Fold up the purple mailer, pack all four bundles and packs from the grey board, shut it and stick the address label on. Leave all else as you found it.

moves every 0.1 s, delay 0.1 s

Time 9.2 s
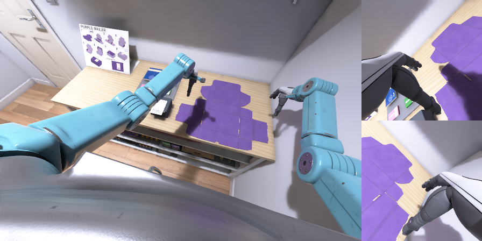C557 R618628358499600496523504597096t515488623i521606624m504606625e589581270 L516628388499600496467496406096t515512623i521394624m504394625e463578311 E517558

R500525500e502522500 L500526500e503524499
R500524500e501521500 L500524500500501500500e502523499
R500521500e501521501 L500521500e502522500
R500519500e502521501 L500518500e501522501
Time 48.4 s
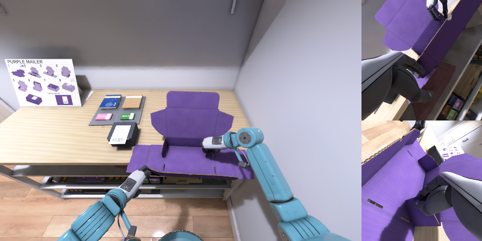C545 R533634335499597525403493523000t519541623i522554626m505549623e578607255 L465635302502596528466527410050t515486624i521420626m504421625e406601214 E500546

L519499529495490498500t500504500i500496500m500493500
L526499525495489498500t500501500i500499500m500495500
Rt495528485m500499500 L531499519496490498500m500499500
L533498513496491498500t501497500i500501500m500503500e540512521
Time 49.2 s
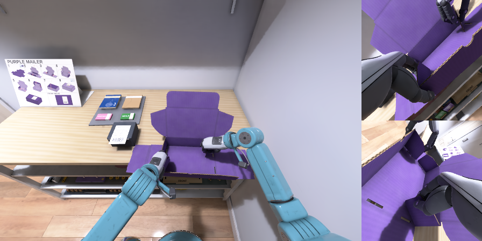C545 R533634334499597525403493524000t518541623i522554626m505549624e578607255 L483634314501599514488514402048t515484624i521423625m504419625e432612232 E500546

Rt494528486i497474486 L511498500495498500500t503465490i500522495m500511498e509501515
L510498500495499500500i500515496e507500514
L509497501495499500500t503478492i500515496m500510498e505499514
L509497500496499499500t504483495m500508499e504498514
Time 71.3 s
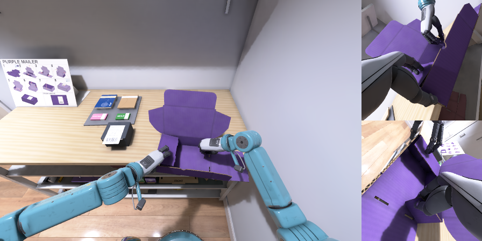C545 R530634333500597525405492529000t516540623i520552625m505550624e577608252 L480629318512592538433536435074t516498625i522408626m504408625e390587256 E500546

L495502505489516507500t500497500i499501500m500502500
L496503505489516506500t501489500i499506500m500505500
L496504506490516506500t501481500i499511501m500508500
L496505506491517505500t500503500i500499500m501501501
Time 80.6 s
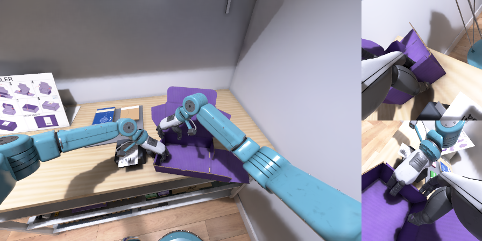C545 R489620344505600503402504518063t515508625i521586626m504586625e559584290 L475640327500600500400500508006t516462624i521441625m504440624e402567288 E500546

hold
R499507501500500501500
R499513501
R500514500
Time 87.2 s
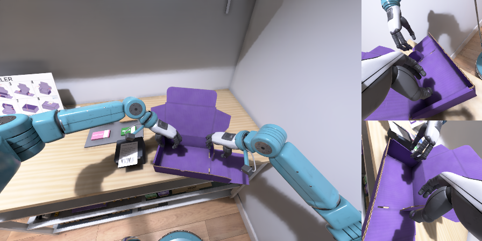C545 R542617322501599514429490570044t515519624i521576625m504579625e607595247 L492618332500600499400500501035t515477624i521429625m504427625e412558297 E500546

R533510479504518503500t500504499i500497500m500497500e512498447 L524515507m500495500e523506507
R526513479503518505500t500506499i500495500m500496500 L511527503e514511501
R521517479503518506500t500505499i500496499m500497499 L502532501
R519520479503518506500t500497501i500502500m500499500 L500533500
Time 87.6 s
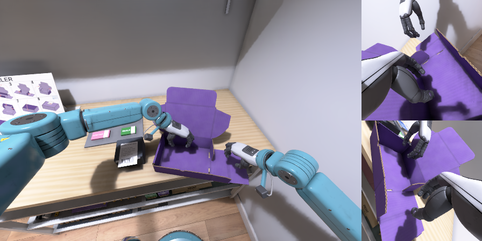C545 R556622313499598519451483586029t516528623i521569625m504574625e610595224 L500626335500600499400500497049t515485624i521421625m504421625e419562298 E500546

R518520479504517506500t499490502i500507501m500501501 L500534500
R516519479504516505500m500502501 L500533500
R510512486502511503500 L499528500
R504505495 L500522500
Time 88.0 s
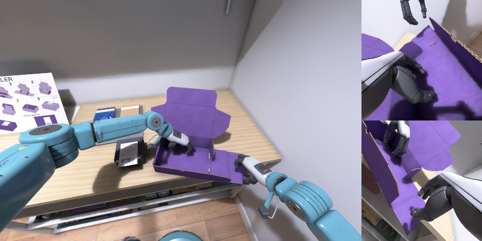C545 R563629305496597525475475593040t515520625i521575625m504575625e603595205 L500639335500600499400500497049t515485624i521421625m504421625e423570296 E500546

L500513500
L499507500
hold
hold
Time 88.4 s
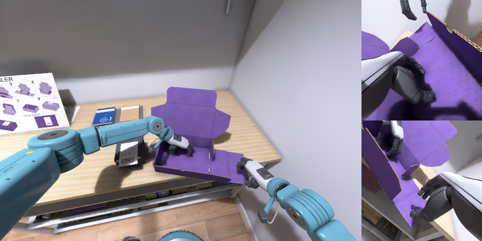C545 R563630304496597525476475594041t515519625i521575625m504575625e603595205 L501642335501600500400501497049t516486624i521423625m504421625e424571296 E500546

Li500498501
Lt499499501m500500501
R500501501 Li500497501
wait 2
Li499496500
hold
R499501498 Li499495500
R493506481501501498500
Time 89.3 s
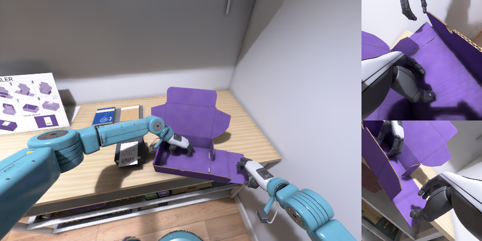C545 R563630304496597525476475594041t515519625i521575625m504575625e603595204 L501642335500600500400500497050t516486625i521421626m504421625e424571296 E500546

R486511462503503496500
R481513453504504495500 L498508499t498498499i500497500m500499500
R478513456504504496500
R470509476502503497500 L499508499500500500500i501498500
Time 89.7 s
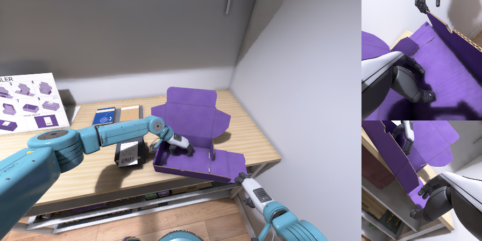C545 R556635287503595530479471593041t515519625i521575625m504576625e586590183 L501642335500600500400500497051t516486624i520420625m504421625e424571296 E500546

R465504497t501498500i500501500m500501500e462509495 Lt497498500
R476501514500501500500t501497500i500503500m500502500e485518515 Lm499500500
R491500521499501501500t500498500i500501500m500501500 Li501499500
R499500525498502502500t500495500i500504500m500504500
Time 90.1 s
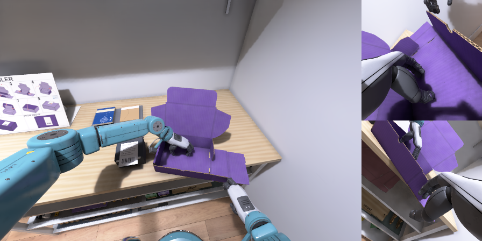C545 R546636289505595530481471594045t515517625i521577625m504577625e576595185 L501642335500600500400500497051t516486624i521420625m504421625e424571296 E500546

R499500528498504502500t500498500i500502500m500502500e499521530
R494500530497507503500t500495500i500506500m500507500e498522536
R490500531497509503500t500496500m500507500e496522540 Lt497497500
R483500529496510503500m500507500e489520541 Lm500500501
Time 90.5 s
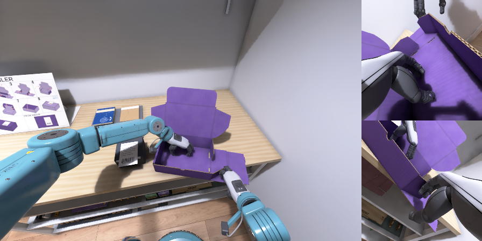C545 R544636301504596526491474596054t515512625i521580626m504583625e575605200 L501642336500600500400500497051t516486624i521420625m504421625e424571296 E500546

R477499526496509503500t500500499i500501500m500499500e484518540 Li501500500
R474498520496508503500t500501500e481514535 Lm501499501
R475498514495507503500t500503500i501497500e482510530
R479498509495506502500t500501500i501500500m500499500e485506524 Lt496496499
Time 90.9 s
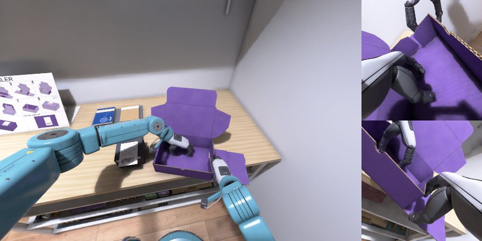C545 R534635309503598520504480598054t515513624i521581626m504582625e567611215 L501642335500600500400500497051t516487624i522420625m504421625e424571296 E500546

R485498506495504501500t500508499i500495499m500498499e489504520 Li499500500
R488499504494503501500t501519497i500489498m500494499e491503517
R489498503494502502500t501522496i500486498m500492499e492503516 Li499501501
R489498502495501502500t503529492i500482496m500490498e494502515
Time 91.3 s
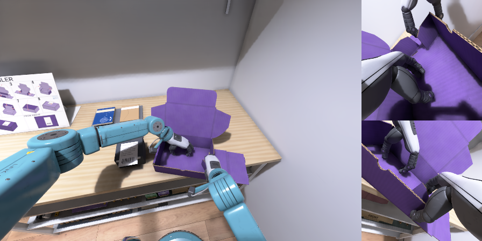C545 R528635310502599512510488599036t514523623i521571624m504577624e563612222 L501642336501600500400501497049t514485624i521420625m504421625e424571296 E500546

R490497502496501501500t504527491i499485496m500492498e496502515 Lt498497501
R491497503496501501500t505528490i499484496m500489498e497501514
R493497503496501501500t505522492m500491498e498501514 Lt500499501
R493498502496500501500t504516495i500491498m500492499e499501513 L498508497t503499500m500499500
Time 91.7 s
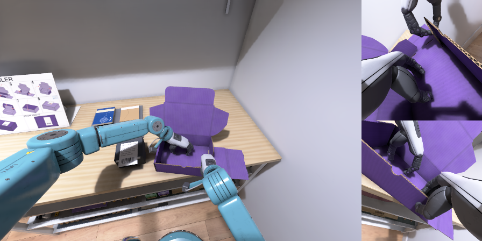C545 R525634310501600505512495599007t514539620i520558622m504564622e562613228 L501642336501600501400501497048t510484624i520421626m504421626e424571296 E500546

R493498501497500501500t504512496i500492498m500496500e500500511 Lt504499500i501500499
R494498501498500501500t503506499i500495500m500499502e500500507 Lt505499500
Rt503501500i501499500m500502502 Lt506498500
Rt502498502i501501501m500503502 Lt507498500
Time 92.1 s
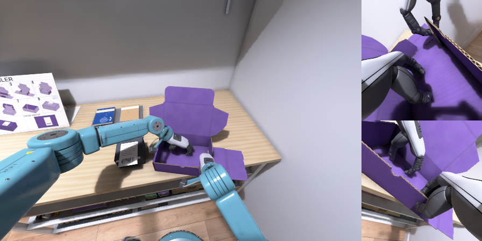C545 R524634310500600502512498599007t514538621i520558623m504561623e562613231 L501642336500600501400500497049t510486624i521422625m505421625e424571296 E500546

Ri501500500m500501501 Lt508498500i500499500
Lt508498501
R499501500t500501499i500499500 Lt508498501i500499501m499499501
R497501499t500496501i500505502m500500501e505500504
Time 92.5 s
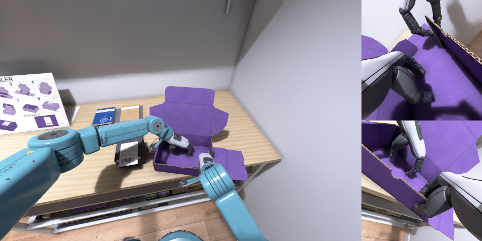C545 R523634310500600502512498599010t515535623i521559624m504562624e562613231 L501642336500600501400500497049t513485624i521421625m504421625e424571296 E500546

R496501498499500500500t500495502i500504502e507500507 Lt508499501i500499501
R498501498i500504501m500499501e507500506 Lt507499500i500498500
R498501497499500500500t501504499i500496499m500499500e506500505
R498499497t502512497i499492498m500497499e506500507
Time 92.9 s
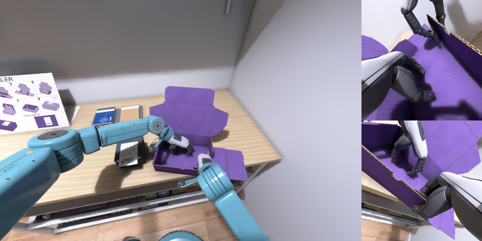C545 R522634309500600501512499599016t515532624i521564625m504562625e565613233 L501642336500600501400500497049t516485625i521421625m504421625e424571296 E500546

R499488499499500501500t501508497i500493498m500498499e506499513 Lm500498500
R500477500t500498500i500500499m500502500e505498519
R501472500t499490502i500504500m500505501e501498519 Lt504500500
R503474500499499500500t499491502i500505501
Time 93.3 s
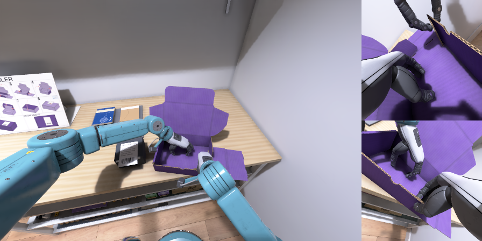C545 R522626308499600501512500599014t515534623i521562625m504563625e567612240 L501642336500600501400500497049t517485624i521421625m504420625e424571296 E500546

R513482499499493504500t500492501i500507501m500505500e517497506 Lt503500500
R525489498500488508500t500496500i500503500m500502500e540495496
R534494497500485509500t500495500i500504500m500504500 Lt503501500
R535497497500484510500t500498500i500501500m500502500 Lt502501501m500499501
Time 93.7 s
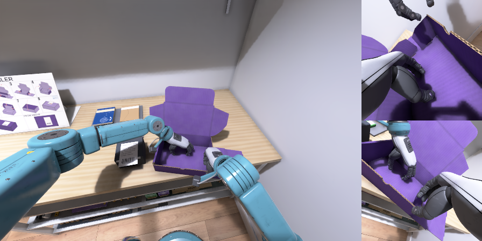C545 R530620307490600499497500600026t515526624i521568625m504567625e579610239 L501642336500600501400500497049t517485624i521421625m504420625e424571296 E500546

R533500496500485510500t500495500i500504500m500505500
R533502494501486511500t500498500i500502500m500502500 Lm500500501
R535507492504491511500t500494500i500505500m500505500
R537512489507498510500t500498500i500502500m500502500 Lt501501500m500499500
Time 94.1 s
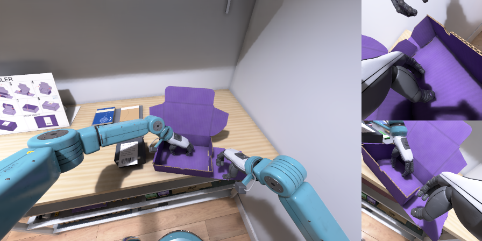C545 R544621305476597499478496598034t515522624i521572625m504572625e600602226 L501642336500600501400500497050t516485625i521420625m504421625e424571296 E500546

R536517486509501510500t500494500i500505500m500506500
R536519485510502510500t500498500i500502500m500502500
R536520485510502510500t500494500i500506500m500506500 Lt501501500
R535520486509502510500t500498500i500502500m500501500
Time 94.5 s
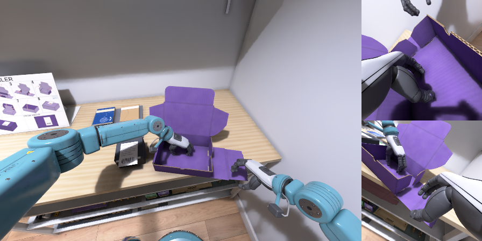C545 R559628299462592512482480596044t515518624i521576625m504577625e611587204 L501642336500600501400500497050t516485624i521420625m504421625e424571296 E500546

R530517489508502508500t500493500i500506500m500506500 Lt500501500
R524514491507501506500 Li500501500
R520512492506501506500i500504500 Lm501499501
R522514493505502506500t501497500i500503500m500503500e545443551
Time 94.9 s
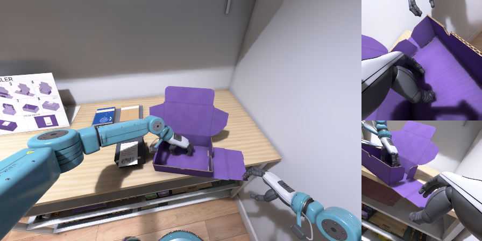C545 R570634295453585522486468594056t515511624i521582625m504582625e626568206 L501642336500600500400500497050t516486624i521420625m504421625e424571296 E500546

R528517492506503507500t501497500i500503500m500503500e532456556 Lt500501501
R528515490507502507500
R517507493505500505500
R502503499499500500500t500499500i500501500 L501500501500500500500
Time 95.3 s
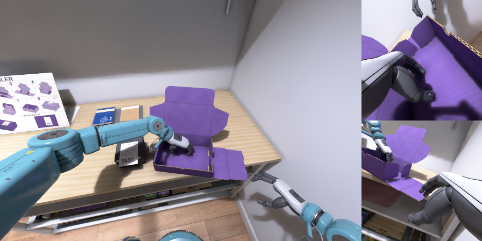C545 R576638293449582527490463592061t515509624i521585625m504585625e633558218 L501642336500600501400500497050t516485625i521421625m505421626e424571296 E500546

Lt500501500m500499500
R501501500500500500500
Lm500500499
Lm500501500
Lt499499500
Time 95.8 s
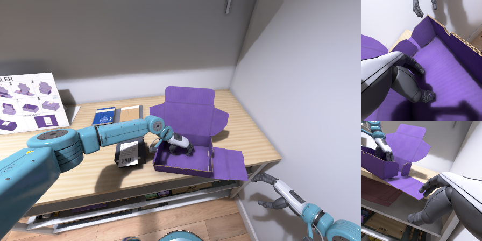C545 R577638292449582527490464593062t515508624i521585625m504585625e634557218 L501642336500600501400500497051t516486625i521421625m505420625e424571296 E500546

R501500502500501500500 Lt499499499
R502501506501501498500
R504501511501502496500
R507501516502503495500
R510501520502503494500
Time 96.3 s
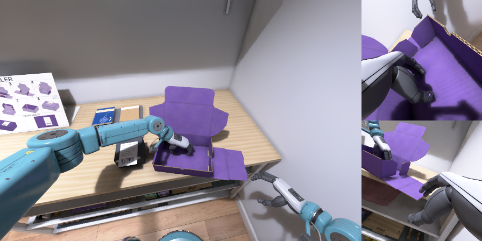C545 R578639296452583529491463592062t515508624i521585625m504585625e632561215 L501642336500600501400500497049t515485624i521421625m505421626e424571295 E500546

R513501522501504493500
R515500522500505493500
R518499520500505493500 Lt500500501m499500500
R519499518499505494500e470538481 L500501500
